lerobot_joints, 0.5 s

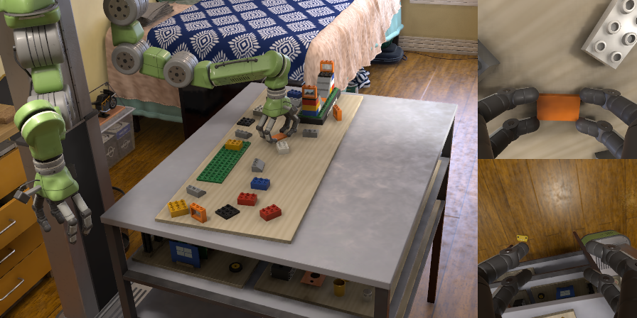R joints 49 4 90 22 114 155 -105, 387 -552 181, 0 0 -100, -98 19 0, 66, tips 18 -41 146, 18 41 146, -18 41 146, -18 -41 146. L joints 12 -4 67 37 44 -125 93, 535 289 12, 1 0 -100, -49 -87 0, 42, tips 18 30 133, 18 -27 130, -18 -27 130, -18 29 131. Torso joints 770. Base. Camera 1242 -1357 923, -41 78 -48, 90 43 -7
{"right_j1.pos": 49.3, "right_j2.pos": 3.6, "right_j3.pos": 89.9, "right_j4.pos": 22.3, "right_j5.pos": 113.6, "right_j6.pos": 155.5, "right_j7.pos": -104.8, "right_grip.pos": 53, "right_thumb_x.pos": 18.4, "right_thumb_y.pos": -40.8, "right_thumb_z.pos": 146.4, "right_index_x.pos": 18.4, "right_index_y.pos": 41.5, "right_index_z.pos": 146.3, "right_middle_x.pos": -18.4, "right_middle_y.pos": 40.6, "right_middle_z.pos": 146.2, "right_ring_x.pos": -18.4, "right_ring_y.pos": -40.6, "right_ring_z.pos": 146.2, "left_j1.pos": 11.6, "left_j2.pos": -3.9, "left_j3.pos": 66.9, "left_j4.pos": 37.5, "left_j5.pos": 43.7, "left_j6.pos": -124.5, "left_j7.pos": 92.8, "left_grip.pos": 33, "left_thumb_x.pos": 18.5, "left_thumb_y.pos": 30.5, "left_thumb_z.pos": 132.7, "left_index_x.pos": 18.4, "left_index_y.pos": -27.1, "left_index_z.pos": 130.3, "left_middle_x.pos": -18.4, "left_middle_y.pos": -27.3, "left_middle_z.pos": 130.4, "left_ring_x.pos": -18.4, "left_ring_y.pos": 29.0, "left_ring_z.pos": 130.6, "t1.pos": 769.6, "forward.pos": 0.0, "left.pos": 0.0, "turn_left.pos": 0.0}

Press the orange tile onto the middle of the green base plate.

{"right_j1.pos": 49.4, "right_j2.pos": 3.5, "right_j3.pos": 90.1, "right_j4.pos": 22.2, "right_j5.pos": 113.6, "right_j6.pos": 155.5, "right_j7.pos": -105.0, "right_grip.pos": 53, "right_thumb_x.pos": 18.4, "right_thumb_y.pos": -40.7, "right_thumb_z.pos": 146.4, "right_index_x.pos": 18.4, "right_index_y.pos": 41.1, "right_index_z.pos": 146.2, "right_middle_x.pos": -18.4, "right_middle_y.pos": 41.2, "right_middle_z.pos": 146.1, "right_ring_x.pos": -18.4, "right_ring_y.pos": -41.2, "right_ring_z.pos": 146.1, "left_j1.pos": 8.0, "left_j2.pos": -10.7, "left_j3.pos": 74.7, "left_j4.pos": 40.4, "left_j5.pos": 47.9, "left_j6.pos": -131.1, "left_j7.pos": 92.1, "left_grip.pos": 21, "left_thumb_x.pos": 18.5, "left_thumb_y.pos": 28.4, "left_thumb_z.pos": 133.1, "left_index_x.pos": 18.4, "left_index_y.pos": -22.8, "left_index_z.pos": 128.7, "left_middle_x.pos": -18.4, "left_middle_y.pos": -23.8, "left_middle_z.pos": 129.0, "left_ring_x.pos": -18.4, "left_ring_y.pos": 23.9, "left_ring_z.pos": 129.0, "t1.pos": 769.2, "forward.pos": 0.2, "left.pos": 0.2, "turn_left.pos": 0.0}
